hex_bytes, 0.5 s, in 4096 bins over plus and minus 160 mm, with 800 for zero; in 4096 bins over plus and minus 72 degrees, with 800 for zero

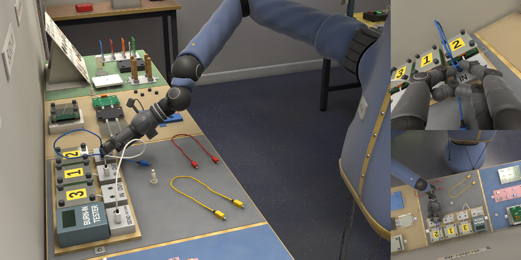R -288 662 1290, -83 52 -19, 4 40 91, 0, tips 0 -9 171, 15 16 179, -15 -25 119. Base. Camera 720, -2 42 91, 100 4 0

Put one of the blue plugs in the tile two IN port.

7EB809815800800800FEF800800800800800800800800800800800800
